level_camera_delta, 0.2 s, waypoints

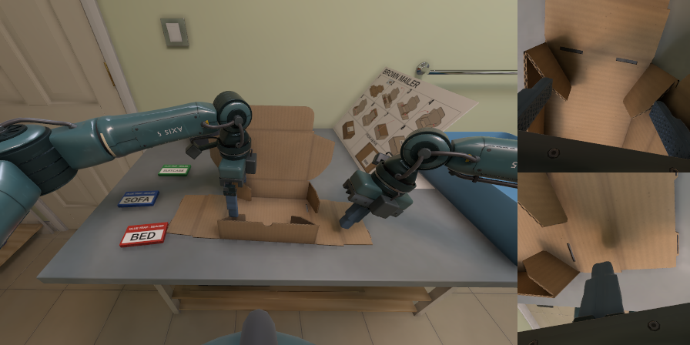R 197 364 290, -36 93 2, 93 36 -6, 0. L -51 345 362, -1 100 2, 10 -2 99, 108. Base. Head 0 38. Camera 416, 0 61 79, 100 0 0

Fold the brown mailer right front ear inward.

R499506503499500496501 L499512499498498500500 B500500500
